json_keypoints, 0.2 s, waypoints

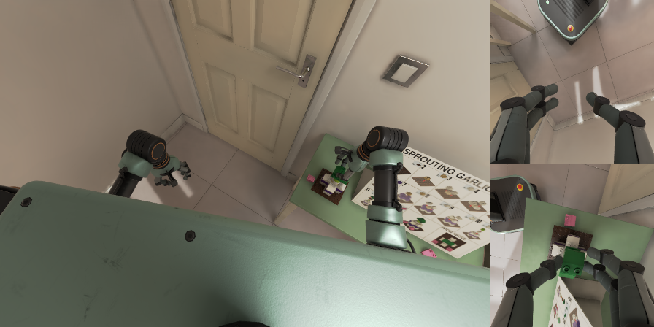R 472 -289 899, 6 8 -99, 99 -11 5, 30, tips 0 -21 145, 12 30 147, -12 21 147. L 318 309 908, 0 0 -100, -67 74 0, 42, tips 0 30 146, 12 -29 147, -12 -28 146. Base. Camera 113 12 1571, 43 8 -90, 19 -98 0
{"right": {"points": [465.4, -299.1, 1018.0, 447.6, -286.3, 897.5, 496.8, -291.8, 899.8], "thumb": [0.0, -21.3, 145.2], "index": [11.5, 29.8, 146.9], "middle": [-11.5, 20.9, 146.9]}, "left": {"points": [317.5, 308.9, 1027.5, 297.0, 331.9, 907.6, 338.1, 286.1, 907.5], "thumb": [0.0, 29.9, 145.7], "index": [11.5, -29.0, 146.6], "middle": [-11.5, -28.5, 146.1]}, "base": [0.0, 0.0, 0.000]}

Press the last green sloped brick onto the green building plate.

{"right": {"points": [465.6, -299.1, 1018.1, 454.9, -287.2, 897.9, 489.8, -291.1, 899.6], "thumb": [0.0, -13.2, 142.5], "index": [11.5, 29.8, 147.0], "middle": [-11.5, 6.6, 142.2]}, "left": {"points": [317.2, 308.8, 1027.6, 296.7, 331.9, 907.6, 337.9, 286.1, 907.6], "thumb": [0.0, 29.3, 145.8], "index": [11.5, -29.4, 146.6], "middle": [-11.5, -28.6, 146.0]}, "base": [0.0, -0.1, 0.000]}
